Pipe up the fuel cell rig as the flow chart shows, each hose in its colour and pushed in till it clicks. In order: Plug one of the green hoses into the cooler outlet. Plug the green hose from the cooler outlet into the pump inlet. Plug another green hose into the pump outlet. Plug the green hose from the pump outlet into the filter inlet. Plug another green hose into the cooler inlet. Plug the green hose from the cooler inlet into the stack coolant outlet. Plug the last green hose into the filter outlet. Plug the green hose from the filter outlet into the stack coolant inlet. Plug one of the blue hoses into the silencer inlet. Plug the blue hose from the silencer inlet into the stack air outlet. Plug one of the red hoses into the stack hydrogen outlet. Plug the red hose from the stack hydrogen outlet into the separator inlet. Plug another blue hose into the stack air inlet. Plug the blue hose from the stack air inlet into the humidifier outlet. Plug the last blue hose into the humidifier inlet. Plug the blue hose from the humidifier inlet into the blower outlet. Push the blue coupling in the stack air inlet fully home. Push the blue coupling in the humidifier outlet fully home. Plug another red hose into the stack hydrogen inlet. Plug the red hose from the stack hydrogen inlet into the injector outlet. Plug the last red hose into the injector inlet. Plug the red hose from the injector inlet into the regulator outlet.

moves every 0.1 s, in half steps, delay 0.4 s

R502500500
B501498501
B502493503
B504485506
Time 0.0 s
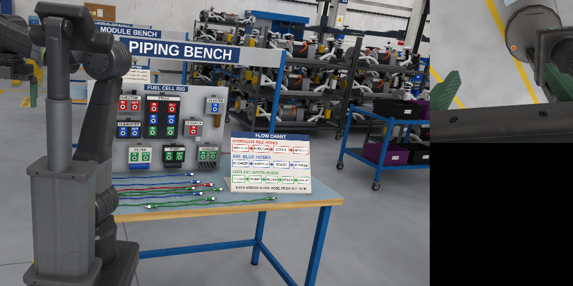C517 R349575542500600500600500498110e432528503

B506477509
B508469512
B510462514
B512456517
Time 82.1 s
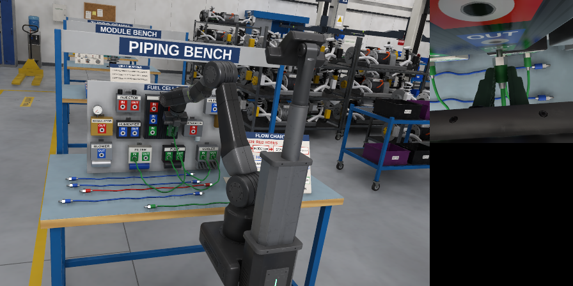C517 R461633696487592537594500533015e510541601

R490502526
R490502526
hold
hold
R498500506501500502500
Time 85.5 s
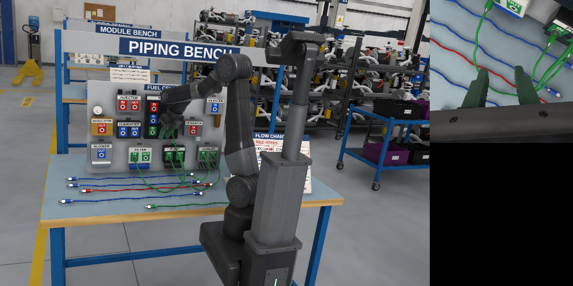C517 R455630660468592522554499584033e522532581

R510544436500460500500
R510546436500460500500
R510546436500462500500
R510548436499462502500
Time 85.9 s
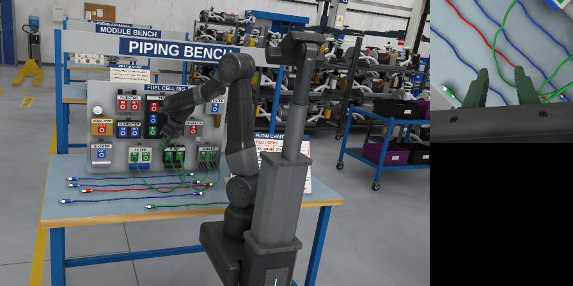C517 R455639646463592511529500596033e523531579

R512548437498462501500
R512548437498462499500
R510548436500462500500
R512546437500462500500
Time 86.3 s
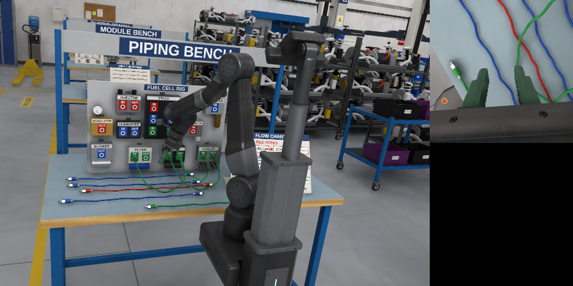C517 R457649633461592501500499600033e522531579

R512544443500464500500
R511542449498466499500
R507540460498476499500
R505538474500486500500
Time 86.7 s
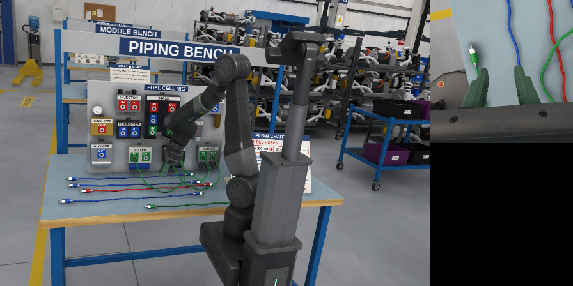C517 R459659619462592490472499596033e518533580

R503524488499492502500
hold
R502498499500500500500
R502498499
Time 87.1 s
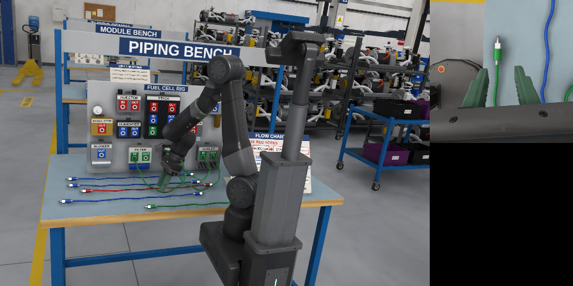C517 R461669609465592481453500588033e512535583

hold
R500502500
R493522496
R484546491
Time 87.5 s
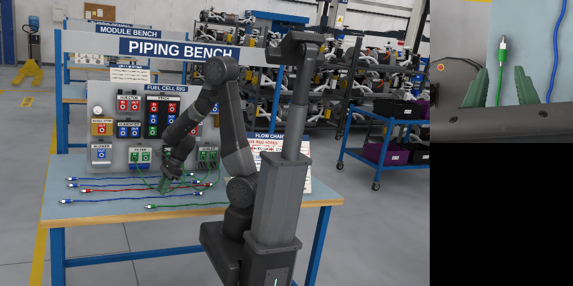C517 R461671609465592481451500587033e511535584

R479558488501498498500
R479556488
R484544489
R492530493
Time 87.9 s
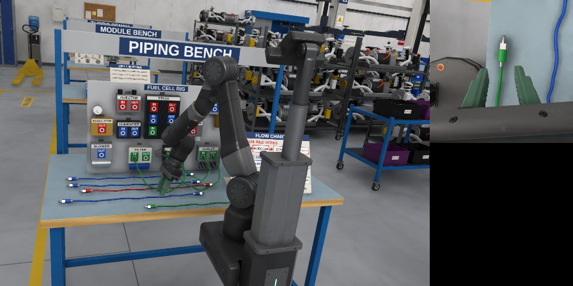C517 R460674608465592481451500587033e506538586

R497516497
R499508498
R501504498
hold
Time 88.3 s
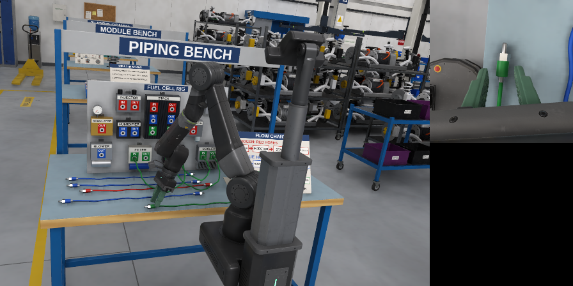C517 R456685606467592480450500587033e496544590

hold
R502498501500500500467
hold
hold
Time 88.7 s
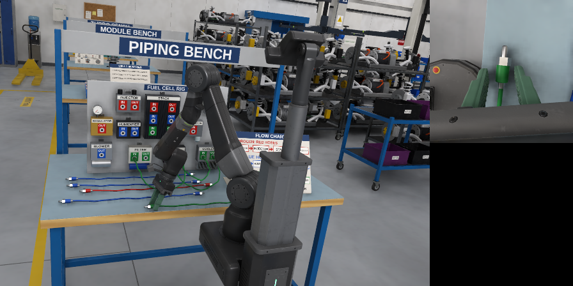C517 R455687605466592480450500587033e495545591

hold
hold
hold
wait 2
R500470506499506502500
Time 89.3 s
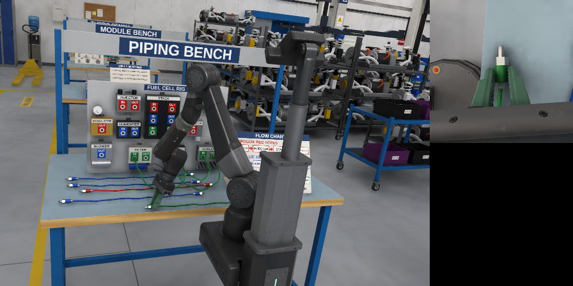C517 R455687605466592480450500587016e495545591

R496442515499514502500
R493434531499526502500
R489444545499534502500
R487448552499538502500
R484450554499538502500
R484450556499538502500
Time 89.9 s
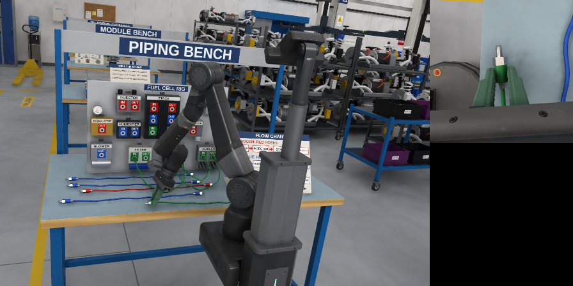C517 R454679608464592483456500590015e502540587

R486454556502538501500
R485458558502540501500
R483464560501540502500
R482470563501538502500
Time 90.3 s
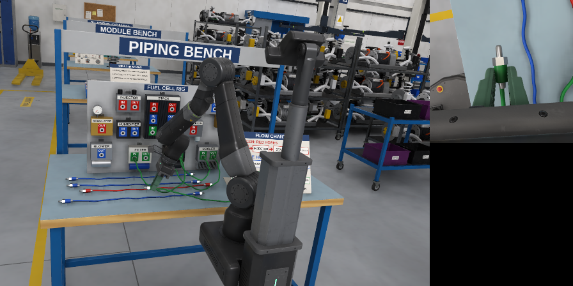C517 R451668619460591492483501598015e509536584

R481478565501538502500
R480486567499540502500
R482492568500540500500
R483498566502538501500
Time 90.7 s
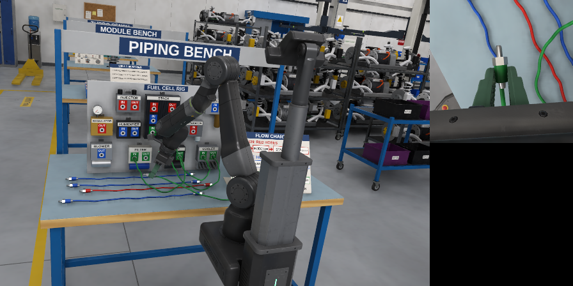C517 R447660632459591505512500599015e511535584

R484502564502538501500
R485506558502538501500
R487506552500540500500
R489500547500540500500
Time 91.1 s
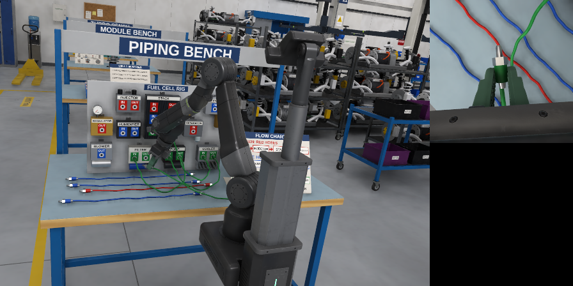C517 R443657646461591516539500592015e507538588

R491498545500538500500
R492494548500538500500
R493496554500540500500
R494504557499540498500
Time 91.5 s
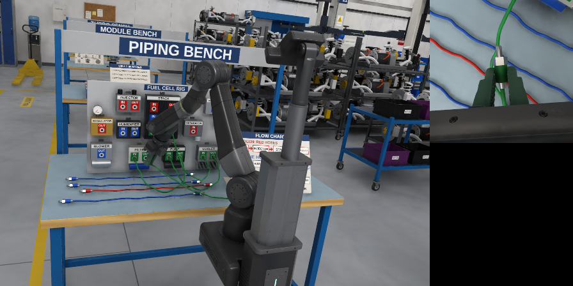C517 R439659659468591526564500577015e501542592

R495516555499538498500
R498530543498534499500
R499536531500528500500
R499526527500518500500
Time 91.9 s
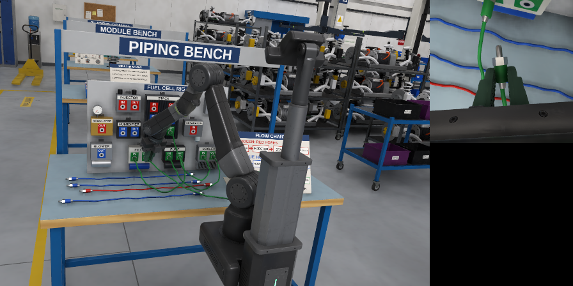C517 R437658670477591534583500556015e496546597

R495514526500510500500
R497504516
hold
R502498499
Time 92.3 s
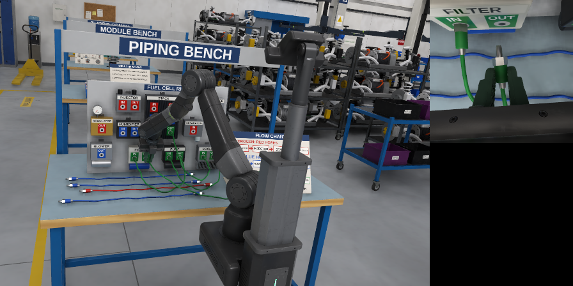C517 R436665679486592537593500536015e489553603

R502498499
R502498501
R498498506
R496500513502500501500
